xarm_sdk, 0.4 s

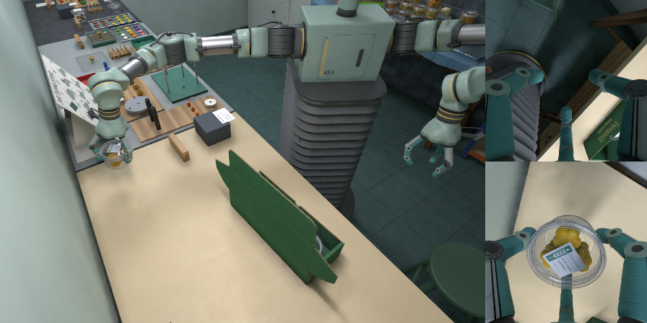R 336 -773 134, 9 -17 -98, -46 87 -19, 83, tips 0 -52 147, 43 26 147, -40 24 146. L 446 193 165, 19 -4 -98, 97 13 19, 70, tips 0 43 145, 37 -21 145, -37 -21 145. Base. Camera 1039 -350 805, -70 0 -72, 1 100 -2
right.set_servo_cartesian([336.3, -772.7, 134.2, -169.0, 0.1, -151.9])
right.set_gripper_position(497)
right.move_thumb(0.0, -52.3, 146.6)
right.move_index(43.0, 25.7, 146.7)
right.move_middle(-39.6, 23.9, 146.4)
left.set_servo_cartesian([446.3, 192.5, 164.6, 169.2, 3.9, 97.0])
left.set_gripper_position(419)
left.move_thumb(0.0, 43.2, 145.4)
left.move_index(37.3, -21.3, 145.1)
left.move_middle(-37.4, -21.4, 145.3)
base.move(0.0, 0.0, 0.0)

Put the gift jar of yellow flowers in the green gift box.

right.set_servo_cartesian([338.7, -664.9, 144.6, -168.9, -0.1, -147.2])
right.set_gripper_position(407)
right.move_thumb(0.0, -43.5, 146.4)
right.move_index(25.0, 16.6, 143.7)
right.move_middle(-23.6, 16.9, 143.4)
left.set_servo_cartesian([446.4, 192.5, 164.5, 169.2, 4.0, 96.9])
left.set_gripper_position(420)
left.move_thumb(0.0, 43.2, 145.3)
left.move_index(37.4, -21.2, 145.1)
left.move_middle(-37.5, -21.3, 145.2)
base.move(-0.1, -0.1, 0.0)
